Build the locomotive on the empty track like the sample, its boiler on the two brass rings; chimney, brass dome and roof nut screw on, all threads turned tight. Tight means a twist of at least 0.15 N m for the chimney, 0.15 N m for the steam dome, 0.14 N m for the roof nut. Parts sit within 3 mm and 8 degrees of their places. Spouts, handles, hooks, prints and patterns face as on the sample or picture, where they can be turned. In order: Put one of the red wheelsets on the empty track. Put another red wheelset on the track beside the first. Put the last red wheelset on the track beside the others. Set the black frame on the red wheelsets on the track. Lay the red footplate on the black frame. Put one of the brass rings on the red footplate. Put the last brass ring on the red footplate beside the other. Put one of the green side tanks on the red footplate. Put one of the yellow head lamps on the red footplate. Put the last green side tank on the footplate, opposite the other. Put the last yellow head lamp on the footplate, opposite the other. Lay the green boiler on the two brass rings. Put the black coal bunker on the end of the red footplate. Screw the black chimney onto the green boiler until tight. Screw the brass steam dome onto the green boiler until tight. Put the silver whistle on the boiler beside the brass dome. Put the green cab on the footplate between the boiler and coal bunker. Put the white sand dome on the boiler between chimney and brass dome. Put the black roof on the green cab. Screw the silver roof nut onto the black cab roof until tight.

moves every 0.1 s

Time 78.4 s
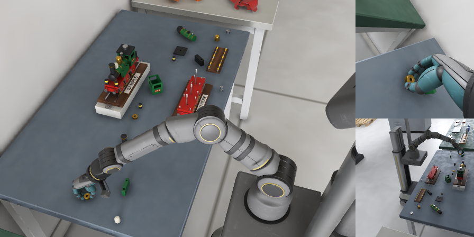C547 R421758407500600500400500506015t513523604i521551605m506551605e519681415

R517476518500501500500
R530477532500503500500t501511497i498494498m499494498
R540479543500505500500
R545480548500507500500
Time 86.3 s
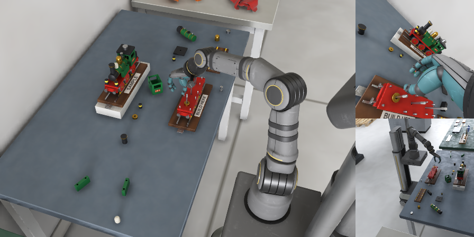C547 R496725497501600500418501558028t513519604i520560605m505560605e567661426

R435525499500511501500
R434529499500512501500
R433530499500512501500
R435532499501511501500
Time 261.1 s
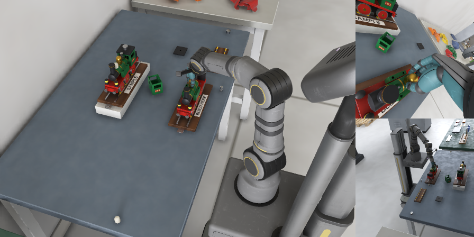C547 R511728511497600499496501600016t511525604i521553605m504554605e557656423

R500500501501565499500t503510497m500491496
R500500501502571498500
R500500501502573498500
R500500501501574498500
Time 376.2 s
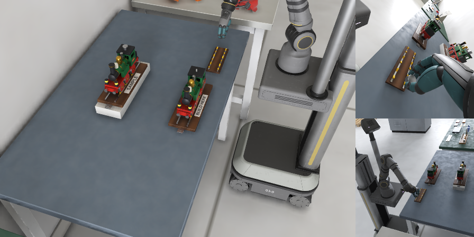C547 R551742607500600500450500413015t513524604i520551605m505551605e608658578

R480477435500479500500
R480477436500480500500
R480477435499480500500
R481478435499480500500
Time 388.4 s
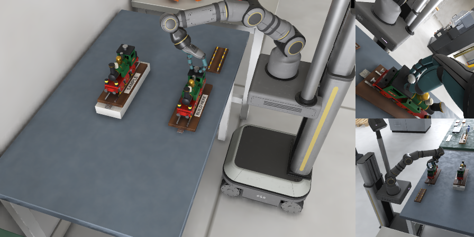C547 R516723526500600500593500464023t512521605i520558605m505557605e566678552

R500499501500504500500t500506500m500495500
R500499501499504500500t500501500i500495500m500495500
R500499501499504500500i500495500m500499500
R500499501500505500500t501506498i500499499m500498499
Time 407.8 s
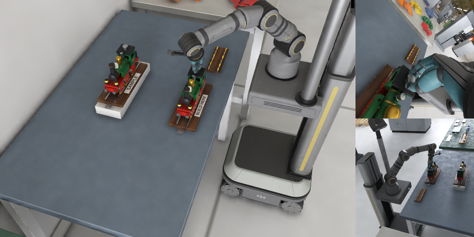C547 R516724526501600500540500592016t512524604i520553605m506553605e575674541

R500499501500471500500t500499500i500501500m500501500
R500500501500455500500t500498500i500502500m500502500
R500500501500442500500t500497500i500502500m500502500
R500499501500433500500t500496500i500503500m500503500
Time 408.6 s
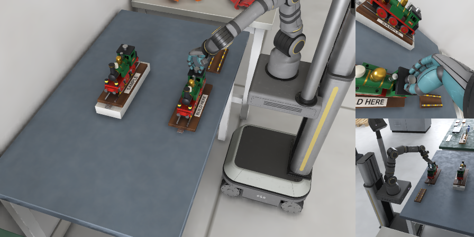C547 R516724526501600500424501566025t512520604i520557605m506558605e597658554

R501499500499429501500
R500500501499433501500
R500499501499438501500
R499499501499443501500
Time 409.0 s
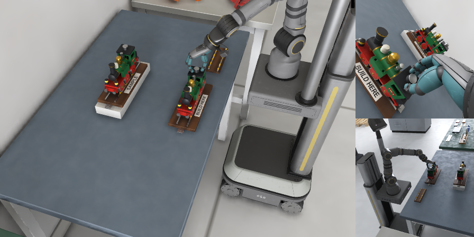C547 R517725526502600500400502499025t512520604i520558605m506558605e608655563

R498498502499446501500
R498498502500448501500
R498498502500446501500
R498499501499442502500
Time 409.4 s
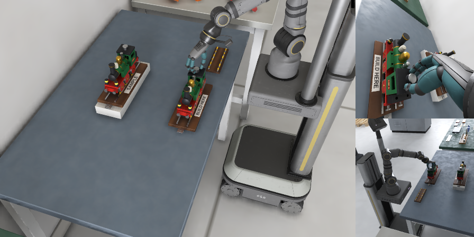C547 R517724527502600501413503451025t512520604i520558605m506558605e608655564

R498498500498438501500
R498498499497433501500
R498498498498430501500
R499499499498428501500
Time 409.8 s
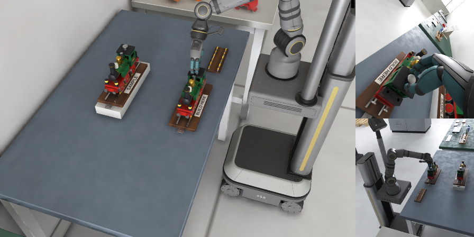C547 R516724526501600501474502403025t512520604i520558605m506558605e597657561

R500499500498431501500
R500500501498439500500
R500500502498452499500
R501500502499470499500
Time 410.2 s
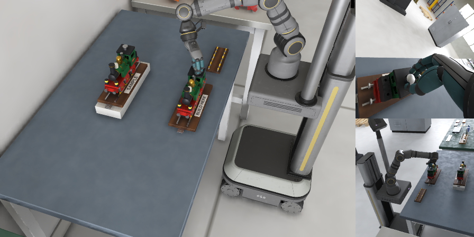C547 R516724526500600500537500407025t512520604i520558605m506558605e581665558

hold
hold
hold
hold
R500499501500501500500t501501500m500498500
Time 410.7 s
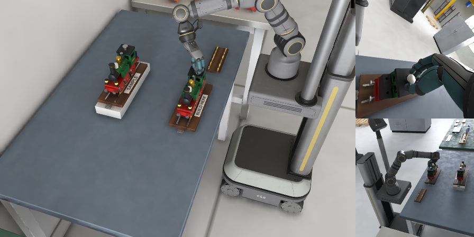C547 R516724526500600500545500411025t512520604i520558605m506558605e578666558

R500499501500502500500t501505500i500497500m500495500
R500499502500503500500m500495500
R500500502500504500500t500504500i500497500m500495500
R500500501500504500500t500499500i500496500m500495500
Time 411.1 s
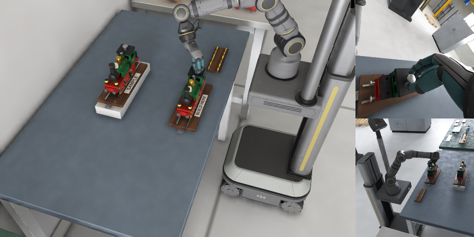C547 R516724527500600500542500409018t513523604i520555605m506554606e579666558

R500500501500504500500m500499500
R500500501500504500500i500496500m500500499
R500500501500507500500t500505499i499499500m500496499
R500500501500522500500t501515496i498495498m499491497
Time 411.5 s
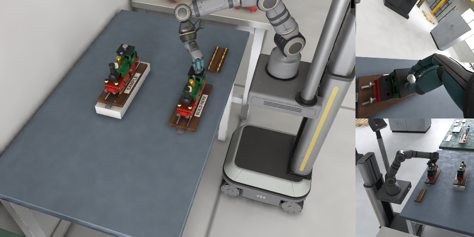C547 R516724526501600500536500407017t512523604i520553605m506552606e580665558

R500499501500539500500t501516496i498494498m499491497
R500499501500553501500t502517495i499493498m499491496
R500499501500559501500t502518495i499492498m500491496
R500499501500562500500t502517494
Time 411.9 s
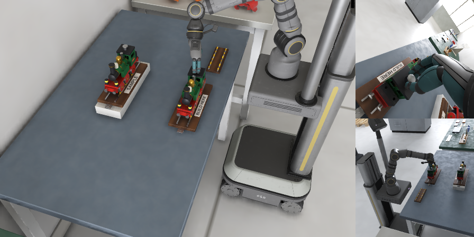C547 R516724526500600501482501402014t512524604i520552605m505551605e591659561

R500499502500562500500t502519493i499492497m500490495
R500500502500562500500t503521492i498491497m499489495
R501500502500561500500t504525490i498489495m499487493
R500500501500558501500m499486493
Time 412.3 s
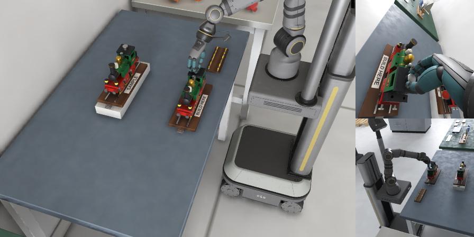C547 R516724527502600501424502435014t512526604i520552605m505552605e605656564

R500500501500555501500t504523491
R500500500500553501500
R500500500500553501500
R499500501500552502500
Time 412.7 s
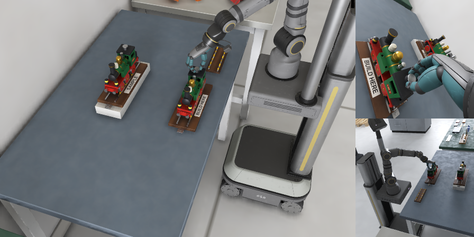C547 R517724527502600500401502487013t512526604i521552604m506552605e610655564

R498499501500545502500
R498499501500538502500
R499499501501532501500
R499499501501529500500
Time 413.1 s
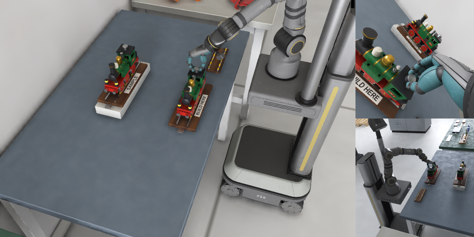C547 R516724527500600500404500529013t510526604i521551604m506552605e607655562

R499499501501528500500i498490497
R499500501500525500500t506522492
R500500501500518500500t507523491
Rt507517495i498494498m499488495
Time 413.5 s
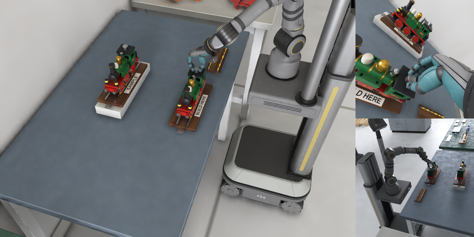C547 R516724527500600500415500552013t510526604i521551605m506552605e602656559

Rt507519493i498492497m499487494
Rt507522491i497491496m499486493
Rt507524490i497490496m499485493
Rt507522492i498491497m499486494
R500499501500499500500t503510498i500496499m499494498
R500499501500498500500t500499500i501500500m499500500
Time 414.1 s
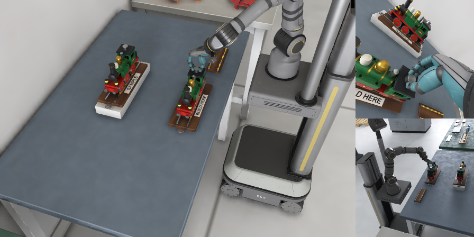C547 R516724527500600500415500553014t511525604i520552605m506552606e602656558

R499499501500492500500t500499500i500501500m499501500
R499499501500485500500t500499500i500502500m500502500
R499499501500475500500t500498500i500502500
R500499500500466500500t501497500i500504500m500504500
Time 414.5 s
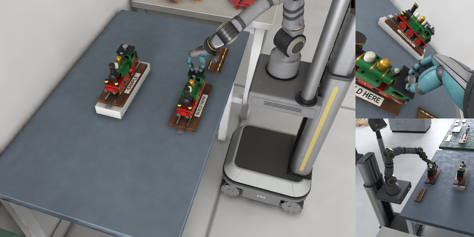C547 R516724526500600500411500545018t510523604i521553605m506554606e604656560

R500499501500464500500t501497499i500502500m500503499
R499499501499466500500t501498500i500502500m500503500
R499499501499476501500m500502500
R499499501t501500501i499502501
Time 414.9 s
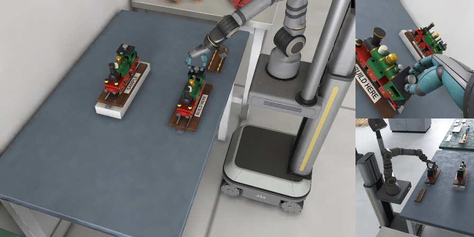C547 R516724526500600500400500506025t511520604i521556605m506558606e609655563

R499499501500494501500
R499499501500498500500t501500500i499501500
Rt501500500
R500500501
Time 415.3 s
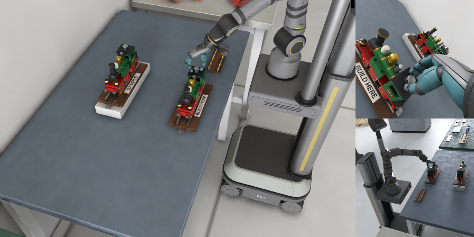C547 R516724526500600500400500501025t512520604i520558605m506559606e609655563

hold
Rt501504500i500497500m500495500
R500500501500501500500t500505500i500496500m500494500
R501500501500502499500t500505500i500496500m500494499
R500500501500503499500t500499500i500496500m500494499
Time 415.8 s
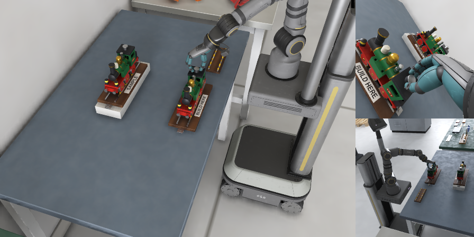C547 R516724526500600500400500501018t512523605i520554605m506554606e609655563

R500500501500504500500t500499500i500496500m500499500
R500500501500504500500t500503499i501500500m499499499
R500500501500504500500t501514496i499496498m499494497
R500500501500504500500t502521493i499492497m499490495
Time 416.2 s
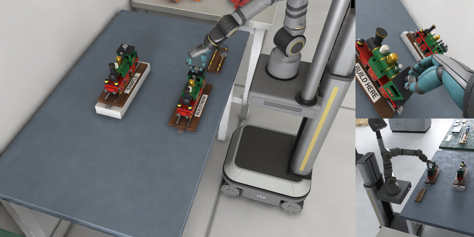C547 R516724526500600500400500506016t512524604i520552605m505553605e609655563

R500500501500503500500t502519494
R500500501500503500500m500491496
R500500501500504500500i498493498
R499500501500504500500
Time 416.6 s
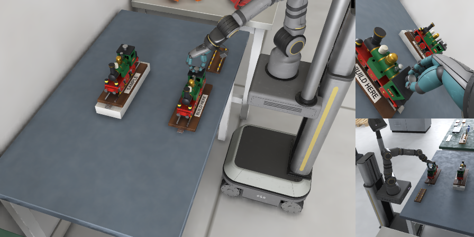C547 R516724526500600500400500509014t512525604i520551605m506553605e609655563

R499500501500506500500t503517494
R499500501500512500500t503518494m499490496
R500500501500519500500t504521493i499491497m499489496
R500500502500524500500t505523491i498490496m499488495
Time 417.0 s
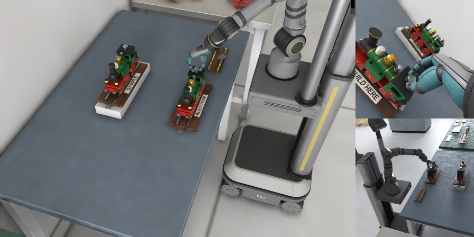C547 R516724526500600500402500520014t511525604i520551605m506553605e607655562

R500500502500526500500t506525490i498489496m499487494
R499500502500527500500m499486494
R499500502500524500500
R500500502500517500500
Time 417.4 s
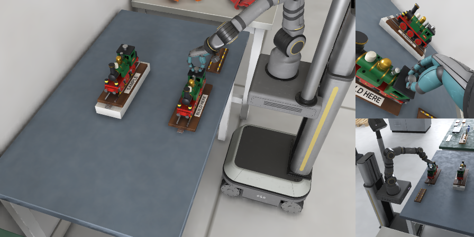C547 R516724526500600500411500546013t510526604i520551605m506553605e603656559

R500500502
R500500502500504500500
hold
Rt509525490
